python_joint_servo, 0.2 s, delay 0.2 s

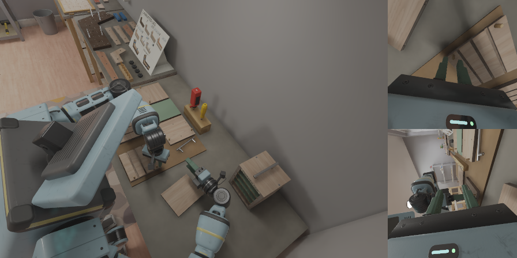R joints 94 47 -60 90 148 -62 4, 542 -112 140, -12 98 -13, 15 -11 -98, 45. L joints 128 14 -90 106 94 -89 -49, 434 -7 67, 1 -1 -100, -63 78 -1, 22. Torso joints 297. Base. Camera 266 -427 944, 39 46 -79, 84 -53 11
right.servo_j([1.647, 0.815, -1.050, 1.567, 2.576, -1.081, 0.070])
right.gripper.move(0.045)
left.servo_j([2.239, 0.242, -1.576, 1.844, 1.634, -1.558, -0.858])
left.gripper.move(0.022)
torso.move(0.297)
base.move(0.000, 0.000, 0.000)

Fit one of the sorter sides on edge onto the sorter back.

right.servo_j([1.494, 0.786, -0.899, 1.649, 2.551, -0.910, 0.220])
left.servo_j([2.239, 0.241, -1.577, 1.843, 1.634, -1.558, -0.857])
